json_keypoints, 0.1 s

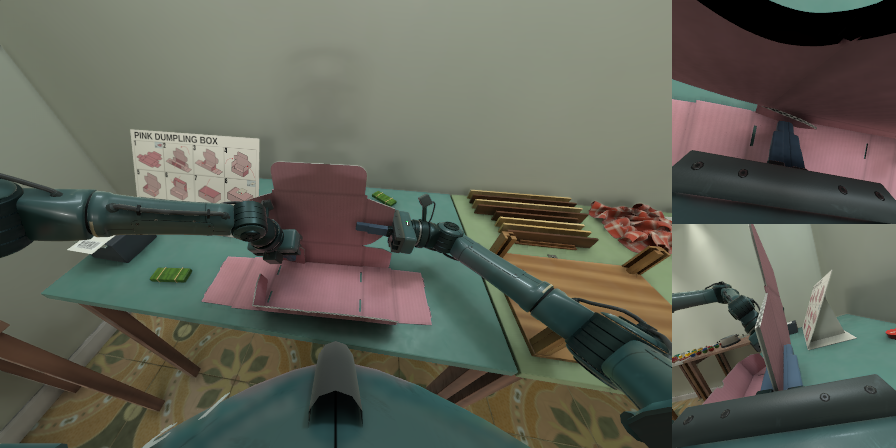R 514 -61 143, 10 99 10, 99 -9 -8, 2. L 500 119 44, 36 -20 -91, -12 -98 17, 0. Base. Head 0 42. Camera 113 0 509, 74 0 -67, 0 -100 0
{"right": {"points": [502.0, -179.9, 130.8, 503.1, -60.1, 144.2, 525.1, -62.2, 142.4]}, "left": {"points": [457.6, 143.4, 153.0, 499.0, 109.3, 45.2, 501.5, 128.9, 41.8]}, "base": [0.0, 0.0, 0.000], "head": [-0.001, 0.734]}

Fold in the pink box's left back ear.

{"right": {"points": [502.4, -180.1, 127.9, 503.5, -60.4, 140.9, 523.4, -62.1, 139.1]}, "left": {"points": [438.7, 147.4, 186.0, 478.2, 114.1, 77.2, 480.7, 134.0, 73.9]}, "base": [-0.1, 0.0, 0.000], "head": [-0.004, 0.734]}
